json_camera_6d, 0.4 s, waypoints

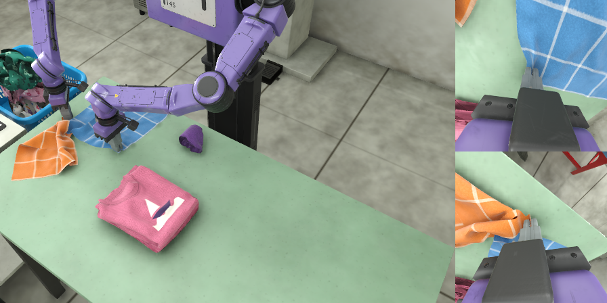R -548 -122 1447, 0 65 76, -19 -74 64, 3. L -358 -17 1359, 0 65 76, 54 -64 55, 3. Base. Camera 1835, 0 -65 -76
{"right": {"position": [-0.548, -0.122, 1.447], "rotation": [-0.982, 0.146, -0.121, -0.189, -0.744, 0.640], "gripper": 0.003}, "left": {"position": [-0.358, -0.017, 1.359], "rotation": [-0.840, -0.413, 0.352, 0.543, -0.639, 0.546], "gripper": 0.003}, "base": [0.000, 0.000, 0.000]}

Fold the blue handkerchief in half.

{"right": {"position": [-0.549, -0.122, 1.447], "rotation": [-0.982, 0.145, -0.120, -0.189, -0.744, 0.641], "gripper": 0.000}, "left": {"position": [-0.358, -0.016, 1.360], "rotation": [-0.840, -0.413, 0.353, 0.543, -0.639, 0.545], "gripper": 0.000}, "base": [0.000, 0.000, 0.000]}
